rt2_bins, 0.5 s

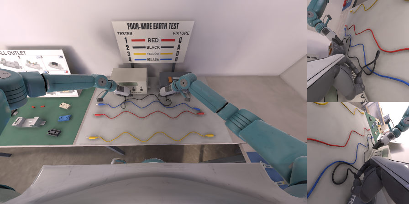R 552 -90 36, 40 -10 -91, -1 99 -12, 2, tips 18 34 106, 19 57 108, 7 45 62. L 553 183 35, 37 12 -92, -2 99 12, 2, tips 18 -34 106, 19 -57 108, 7 -45 62. Base. Head -1 56. Camera 126 -1 589, 56 -1 -83, -1 -100 0

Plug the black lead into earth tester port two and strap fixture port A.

0 133 129 128 128 128 128 255 128 128 128 128 128 128 128 128 128 132 128 129 128 128 128 255 128 128 128 128 128 128 128 128 128 128 128 128 128 128
